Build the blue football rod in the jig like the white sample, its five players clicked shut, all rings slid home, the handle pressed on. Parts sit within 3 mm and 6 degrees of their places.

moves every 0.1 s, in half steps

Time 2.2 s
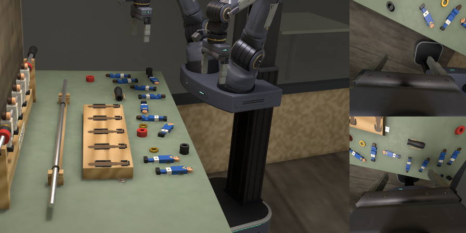C522 R470626768500600500453500588110e500558840 L540638684500600500453500588110e594555736

R501498502 L501498502
B501503499
B502509496
R501500502 L501500502 B504519492
B507529487
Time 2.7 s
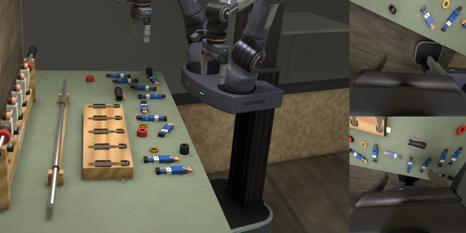C522 R470626765500600500455500589110e501558837 L539637679500600500455500589110e594555732

B510537484
B511544480
B513552477
B515557475
B516561473
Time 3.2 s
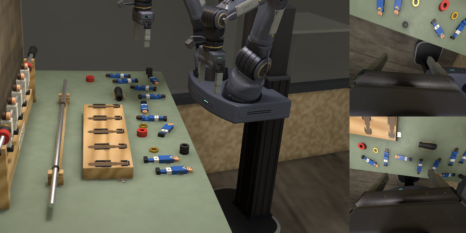C522 R473626746500600500462500593110e508558817 L534638655500600500462500593110e593555706

B517566470
B518568470
B518567471
B517566471
B517564471
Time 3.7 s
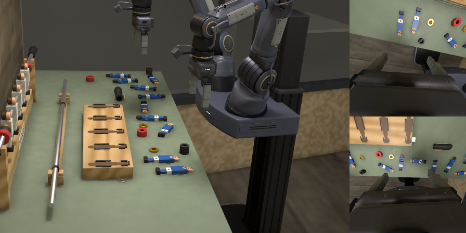C522 R473627723500600500472500596110e516558788 L525638627500600500472500596110e588555668

B516561472
B514555475
B513551477
B511544481
B509536484
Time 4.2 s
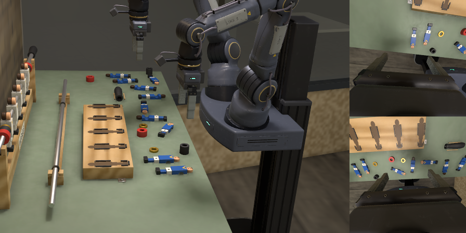C522 R471626701500600500481500598110e520558764 L514638601500600500481500598110e581555638

B507526488
B505518492
B502509497
hold
hold
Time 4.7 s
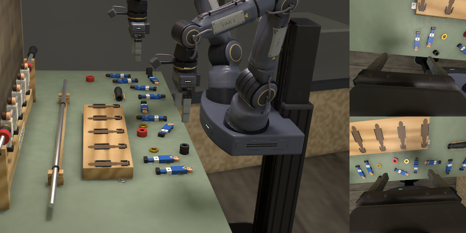C522 R471626698500600500483500599110e521558757 L512638596500600500483500599110e579555629

hold
hold
hold
hold
hold
R503506515
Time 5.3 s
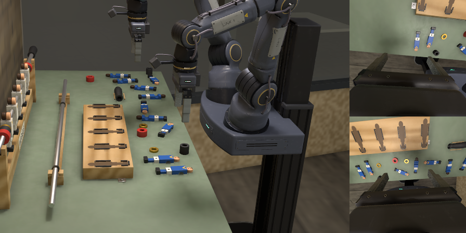C522 R471626697500600500483500599110e521558757 L512638596500600500483500599110e578555629

R502514530500502500460
R503524557500504500460
R504536581500504500460
R505548600500506500500
R504554613500506500460
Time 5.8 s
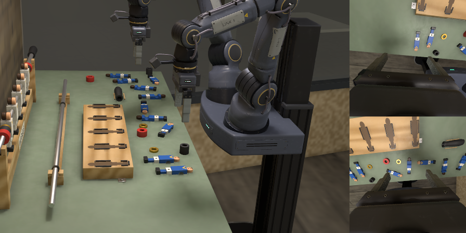C522 R471635713500600500486500599091e526557766 L512638596500600500483500599110e578555629

R504558620500506500460
R506556619500508500473
R506556619500508500500
R506556616500506500500
R505556617500506500500
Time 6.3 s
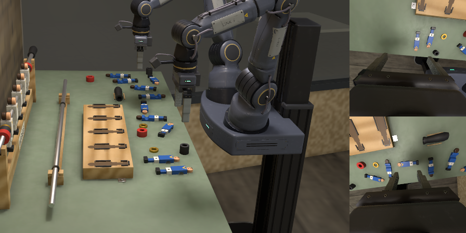C522 R472649742500600500492500600050e533556778 L512638596500600500483500599110e578555629

R505556617501508502500
R506556619501508502500
R506558619500506500500
R506556616500506500500
R506558616502508499500
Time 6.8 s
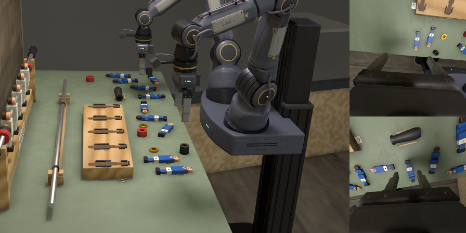C522 R473666776500600499498501600050e533558784 L512638596500600500483500599110e578555629

R505558614503508500500
R504556603501506502500
R504552585
R504546561500502500500
R502532533
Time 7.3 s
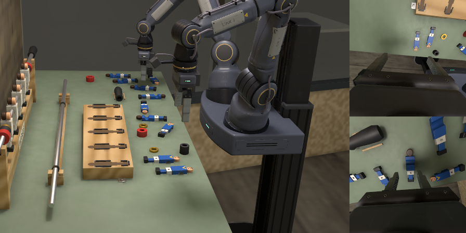C522 R474681801500600499503501600050e524563790 L512638596500600500483500599110e578555629

R502520513501502502500
R502508503
hold
hold
hold
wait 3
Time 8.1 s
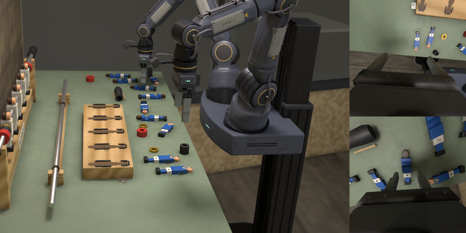C522 R474684802500600500504500600050e522565790 L512638596500600500483500599110e578555629

R503504498500502500500
R504512495500504500500
R504526495500504500500
R500536497500504500500
R502532499
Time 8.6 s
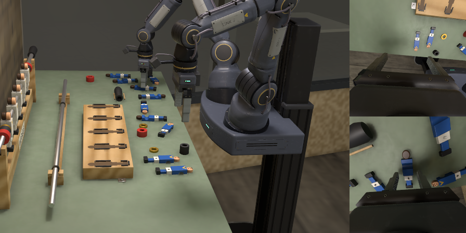C522 R474690801500600500507500600050e519567791 L512638596500600500483500599110e578555629

R502522499
hold
hold
R501498502
R501500502500500500460
R501500502500500500460
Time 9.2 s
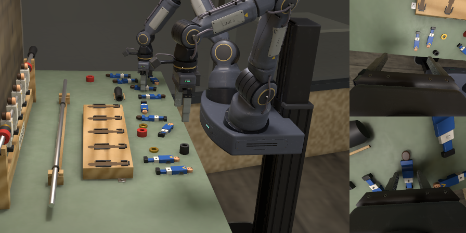C522 R474692801500600500507500600050e517568791 L512638596500600500483500599110e578555629

R502498499500500500460
hold
R503498500500500500460
R501500502500500500467
hold
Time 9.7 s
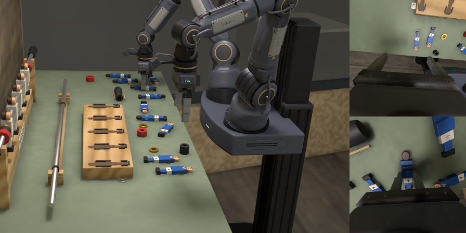C522 R474692801500600500507500600029e517568791 L512638596500600500483500599110e578555629

hold
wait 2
R502488499
R502476499
R499458491
R494448477500498500500
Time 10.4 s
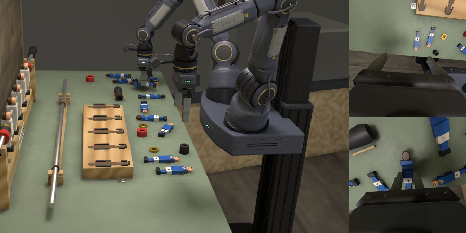C522 R474687801500600500507500600029e520566790 L512638596500600500483500599110e578555629

R482448451498496501500
R471458428498494501500
R459470401498490501500
R454482383496490501500
R452490374496490501500
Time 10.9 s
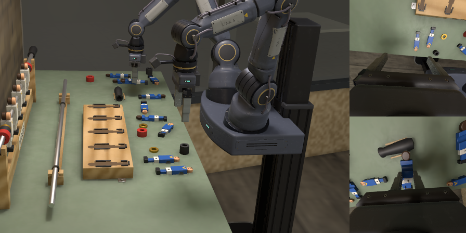C522 R465678780500600498501502600029e520563783 L512638596500600500483500599110e578555629

R451490373494490502500
R451490376494488502500
R449490374496488501500
R451490373496490501500
R449490374496490501500
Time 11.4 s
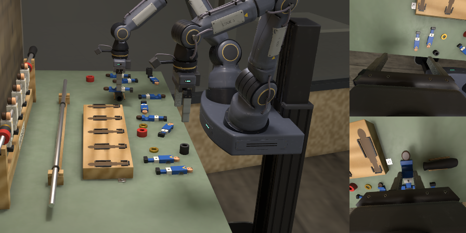C522 R450675743500600494490506599029e508567770 L512638596500600500483500599110e579555629

R451492380495490503500
R457498388497490502500
R467504413496492501500
R475510437
R486514466498498501500
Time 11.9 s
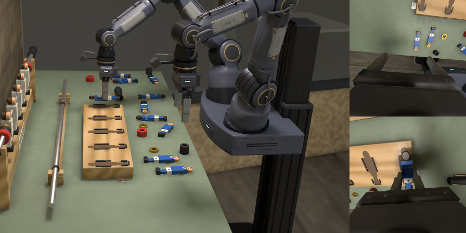C522 R440676718500600491483508598029e498574757 L512638596500600500483500599110e579555629

R494514485498498501500
hold
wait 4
R502500503
hold
hold
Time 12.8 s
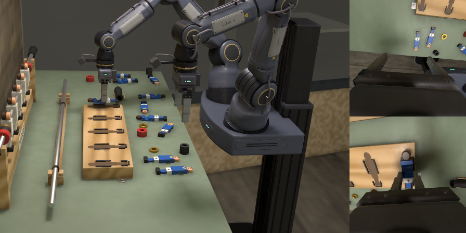C522 R440678717500600491483509598029e497576756 L512638596500600500483500599110e579555629

R502498503
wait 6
R499508498
R498518497
R499516498
R500508500
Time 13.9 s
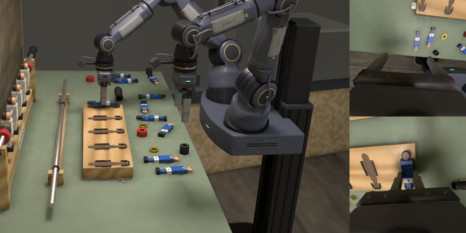C522 R439680717500600491483509598029e495577755 L512638596500600500483500599110e579555629

R504502502
R507502503
R505502504502500499500
R503504508503500498500
R501504504510500500500
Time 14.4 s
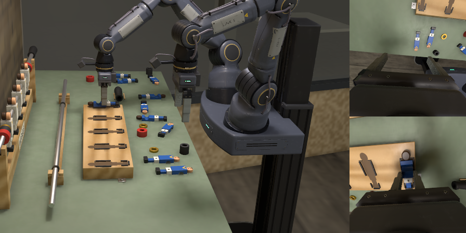C522 R440681718501600492483508598029e495578755 L512638596500600500483500599110e579555629

R501502502517500503500
R500502500514500502500
R500504500506500501500
hold
hold
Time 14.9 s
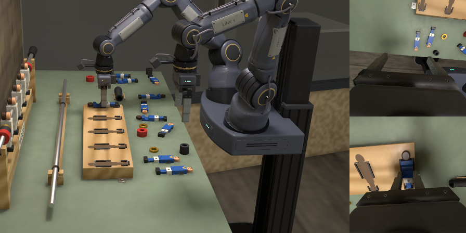C522 R440682717500600500483500599029e495578750 L512638596500600500483500599110e579555629

hold
R501498502
hold
hold
hold
R501500502500500500513
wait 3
